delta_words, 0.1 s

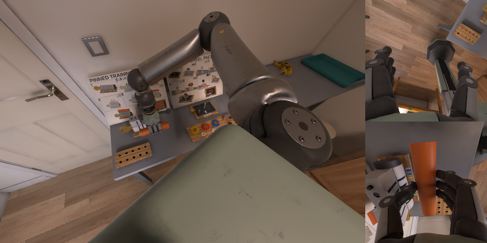R -150 578 353, 0 100 0, 35 0 -94, 32, tips 0 -25 143, 23 25 146, 0 25 146, -23 25 146. L -505 260 16, 0 100 0, 75 0 66, 126, tips 0 76 145, 23 -74 147, 0 -74 147, -23 -74 147. Base. Head -41 56. Camera 690, 0 83 56, 100 0 0

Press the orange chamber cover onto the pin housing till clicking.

R left 31 up 35 away 14 ccw 1 close 15t500540478i500475491m500474491r500474491 L right 0 B500500500
